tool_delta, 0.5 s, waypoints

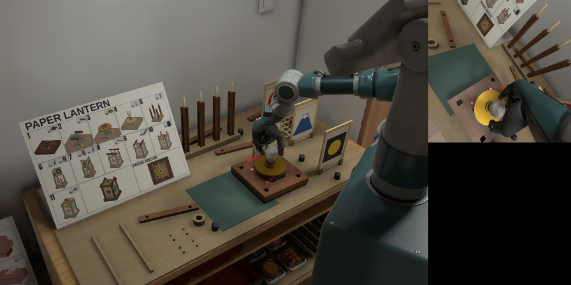R 172 763 1031, 28 94 -21, -76 35 55, 32, tips 15 14 125, 15 79 125, 6 43 74, -10 40 66, -21 39 60. Base. Camera 881, 0 58 82, 100 0 0

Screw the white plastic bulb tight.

R502499500501455379501t500500500i500500500m500500500r500500500l500500500
